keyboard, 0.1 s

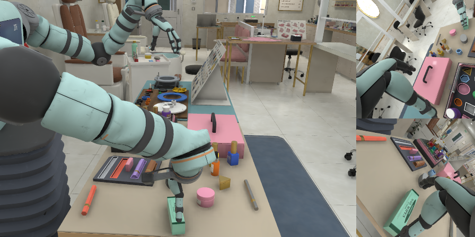R -1 419 585, 0 100 0, -15 0 99, 81, tips 12 -24 95, 18 103 95, 3 103 96. L -46 157 1099, 0 100 0, -84 0 54, 81, tips 13 10 103, 18 -89 104, 3 -90 105. Base. Camera 466, 1 35 94, 100 -2 0

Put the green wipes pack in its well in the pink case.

R> f2
